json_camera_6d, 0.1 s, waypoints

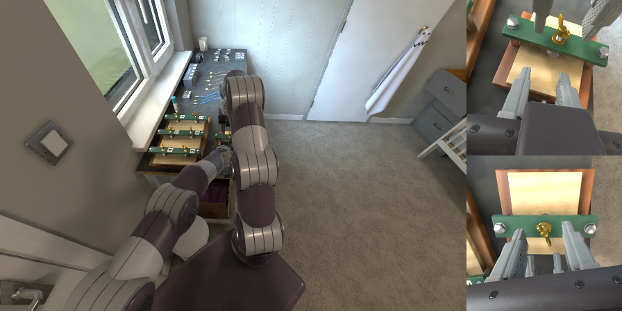R -17 -111 843, -1 59 81, 100 2 0, 46. L -32 -36 834, 5 -22 97, 100 4 -4, 36. Camera 679, 0 -63 -77
{"right": {"position": [-0.017, -0.111, 0.843], "rotation": [0.019, -0.808, 0.589, 1.000, 0.021, -0.004], "gripper": 0.046}, "left": {"position": [-0.032, -0.036, 0.834], "rotation": [0.031, -0.975, -0.222, 0.998, 0.042, -0.043], "gripper": 0.036}}

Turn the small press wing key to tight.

{"right": {"position": [-0.017, -0.104, 0.853], "rotation": [0.019, -0.809, 0.588, 1.000, 0.021, -0.004], "gripper": 0.046}, "left": {"position": [-0.032, -0.032, 0.843], "rotation": [0.028, -0.973, -0.230, 0.999, 0.037, -0.036], "gripper": 0.036}}
